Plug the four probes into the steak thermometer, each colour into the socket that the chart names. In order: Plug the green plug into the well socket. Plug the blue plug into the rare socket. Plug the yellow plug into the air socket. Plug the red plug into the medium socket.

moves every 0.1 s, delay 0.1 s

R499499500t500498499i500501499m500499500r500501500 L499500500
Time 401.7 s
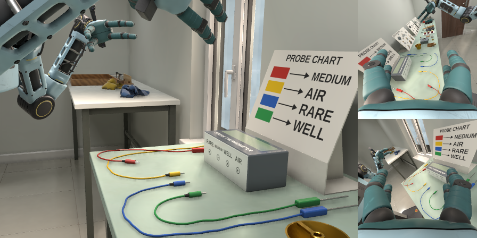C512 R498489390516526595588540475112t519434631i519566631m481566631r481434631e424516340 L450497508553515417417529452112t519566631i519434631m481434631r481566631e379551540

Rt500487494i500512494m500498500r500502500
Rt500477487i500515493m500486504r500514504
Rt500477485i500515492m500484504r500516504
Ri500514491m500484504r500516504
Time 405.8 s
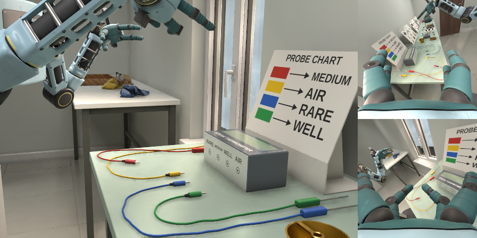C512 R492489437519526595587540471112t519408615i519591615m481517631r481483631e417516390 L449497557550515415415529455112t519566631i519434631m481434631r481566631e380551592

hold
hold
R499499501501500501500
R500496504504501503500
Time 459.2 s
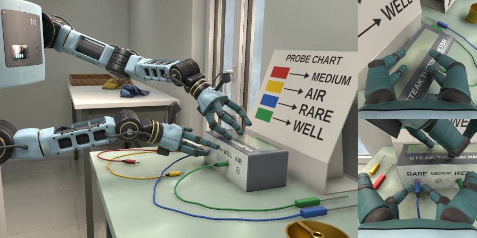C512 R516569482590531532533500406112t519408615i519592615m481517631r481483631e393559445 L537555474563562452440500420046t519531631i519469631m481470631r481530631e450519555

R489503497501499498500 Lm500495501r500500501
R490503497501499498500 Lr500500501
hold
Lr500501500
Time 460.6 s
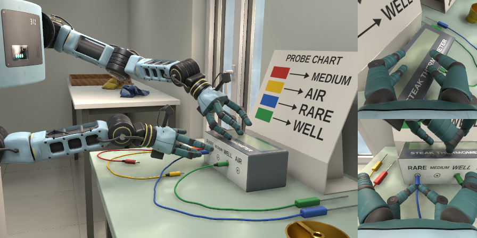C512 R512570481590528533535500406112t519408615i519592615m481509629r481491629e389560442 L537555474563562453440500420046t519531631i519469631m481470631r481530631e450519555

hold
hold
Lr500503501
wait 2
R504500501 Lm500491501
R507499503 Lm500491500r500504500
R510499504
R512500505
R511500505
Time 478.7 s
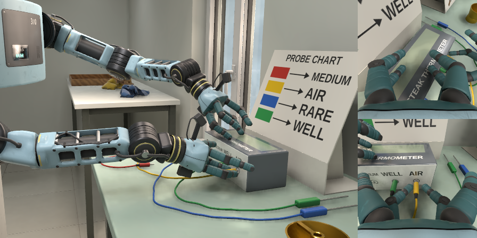C512 R530570445590531531533500406112t519408615i519592615m481517631r481483631e405550416 L538555475563561452440500420046t519531631i519469631m481467631r481532631e450519555

R486503496501498498500
R489502497501499498500 Lm500496501r500509501
R493502499 Lm500497501r500508501
hold
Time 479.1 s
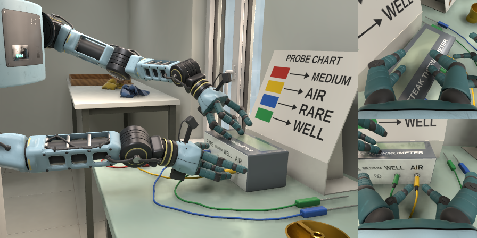C512 R525570444590528533534500406112t519408615i519592615m481517631r481483631e401551413 L538555474563561453440500420046t519531631i519469631m481467631r481532631e450519555

hold
R500500500 Lm500498501
hold
Lr500507502
Lm500499501
Rm500486495r500513496
Rr500514495
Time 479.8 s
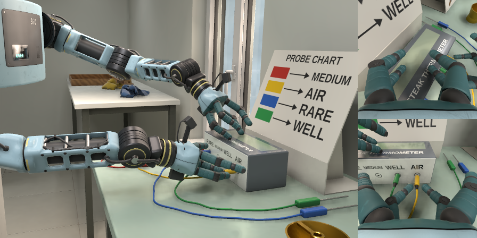C512 R525570444590528533534500406112t519408615i519592615m481517631r481483631e400551413 L538555475563561453440500420046t519531631i519469631m481467632r481532631e450519555

Rm500486494r500514494 Lr500506501
Rm500487493r500514493 Lm500499500
Rm500487493 Lm500501500
hold
Lr500505501
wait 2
Lm500502500
hold
Lr500504501
Lm500502499r500504500
Lm500503499
Lr500503500
hold
R500500499
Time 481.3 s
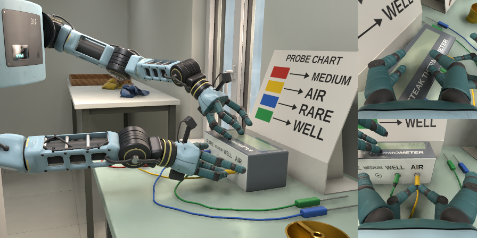C512 R525570444590528533534500406112t519408615i519592615m481508628r481491629e400551413 L538555475563561452440500420046t519531631i519469631m481467631r481533631e450519555

Lm500504500r500502501
hold
hold
R502500500 Lm500505500r500501501
R505499501
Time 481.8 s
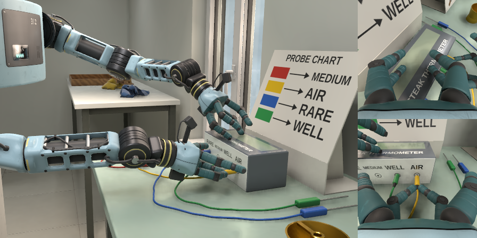C512 R525570444590528533534500406112t519408615i519592615m481509628r481491629e400551412 L538555475563561453440500420046t519531631i519469631m481467631r481533631e450519555

R507499503
R509499504 Lm500506500r500501501
R511499504 Lr500501501
R511500504 Lm500507500
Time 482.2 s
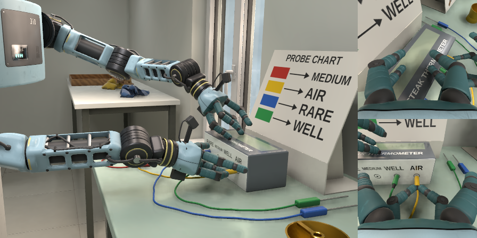C512 R526570444590528533534500406112t519408615i519592615m481508628r481491628e402550413 L538555474563561453440500420046t519531631i519469631m481466631r481532631e450519555

R510500504 Lm500508500
R506500503 Lm500508499
R502500501500500499500 Lm500509499r500501501
R499500500
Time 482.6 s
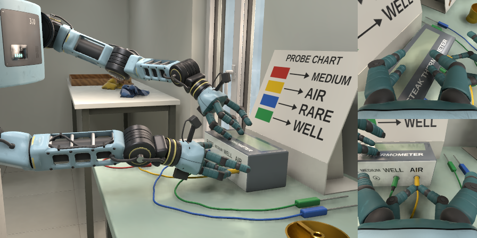C512 R528570444590529533534500406112t519408615i519592615m481508627r481491628e403550414 L538555474563561453440500420046t519531631i519469631m481466632r481531631e450519555

R497500499 Lm500509499
R496500499 Lm500509499
R498500499
R500500500 Lm500508499
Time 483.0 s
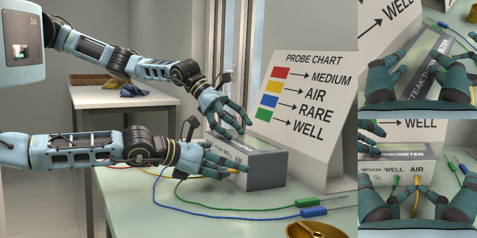C512 R527570444590528533535500406112t519408615i519592615m481508628r481491628e402550413 L538555475563561453440500420046t519531631i519469631m481468631r481533631e450519555

Lr500498501
L499508500r500498500
Lr500497500
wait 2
Rm500506499r500494499 Lr500497500
Lm500508498
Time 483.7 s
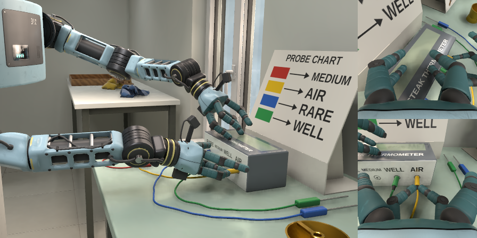C512 R527570444590528533534500406112t519408615i519592615m481509628r481491629e402550413 L538555475563562453440500420046t519531631i519469631m481468631r481533631e450519555

Lr500496500
Rm500508500r500492500
Rm500505502r500496502 L500509501
Rm500501503r500498503
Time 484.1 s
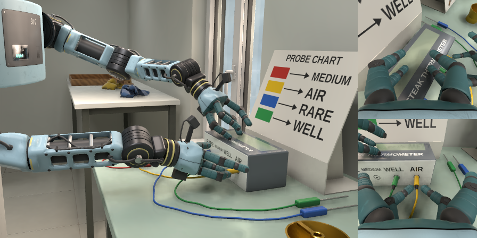C512 R527570444590528533534500406112t519408615i519592615m481516627r481483628e402550413 L538555474563562452440499420046t519531631i519469631m481473630r481531631e450519555

Rm500498502r500501502 Lm500502500
Rm500499502r500501502
Rm500500502r500501501 Lm500501501
Lm500500501
Lm500499502
Lm500498501
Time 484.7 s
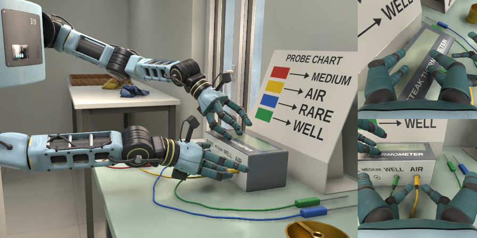C512 R527570444590528533534500406112t519408615i519592615m481517631r481483631e402550413 L538555474563562452440499420046t519531631i519469631m481473630r481531631e450519555

Lm500497501
Lm500496501
Lm500495501
Lm500495501
R501501501 Lm500494502
Lm500493502r500499501
hold
Lm500492501
Lm500491501r500501500
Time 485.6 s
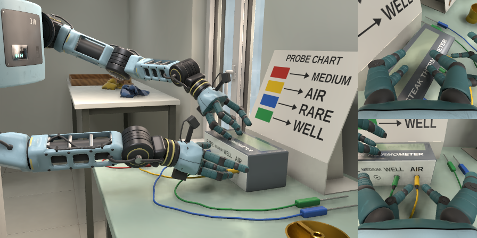C512 R527570444590528533534500406112t519408615i519592615m481517631r481483631e402550413 L537555474563562453440499420046t519531631i519469631m481472631r481530631e450519555

hold
Lm500490501
Re501498495
Re502495491 Lm500489501r500502500
R500499501e503493488
R495494501e497496490 Lm500488502
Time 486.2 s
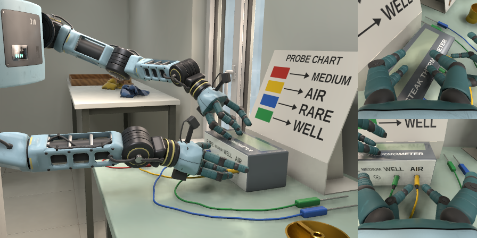C512 R527570444590528533534500406112t519408615i519592615m481517631r481483631e403550412 L537555474563562453440500420046t519531631i519469631m481472630r481530631e450519555

R488487502 Lr500503501
R477483509 Lm500487502
R468481515500501500500 Lm500486502
R460484522500502500500 Lr500504501
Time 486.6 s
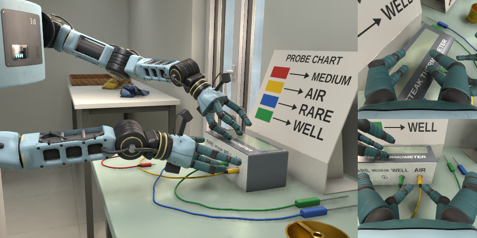C512 R521566446590528533534500406112t519408615i519592615m481517631r481483631e399550410 L537555474563562453440500420046t519531631i519469631m481472631r481530631e450519555

R455488527500504501500 Lm500485501
R453493532500505501500
R453498534500505501500 Lm500484501r500505501
R454502535500505500500
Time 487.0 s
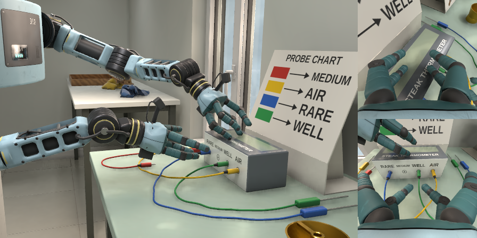C512 R506562455591529529530500405112t519408615i519592615m481517631r481483631e385558419 L537555474563562453440500420046t519531631i519469631m481471631r481529631e450519555

R455505536500505501500 Lm500484501r500506501
R457508535500505501500 Lm500483501
R460510534499505501500e455495544 Lr500507501
R465512530499504501500e459492540
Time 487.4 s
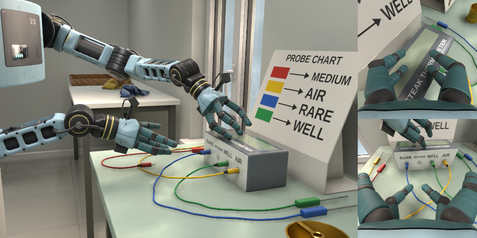C512 R490564466592530524525500403112t519408615i519592615m481517631r481483631e368560435 L537555474563562453440500420046t519531631i519469631m481470631r481529631e450519555

R470513527500504500500e464489536 Lm500483501
R475515523500503500500 Lr500508501
R480516519500502500500 Lm500483501
R486517513500501501500
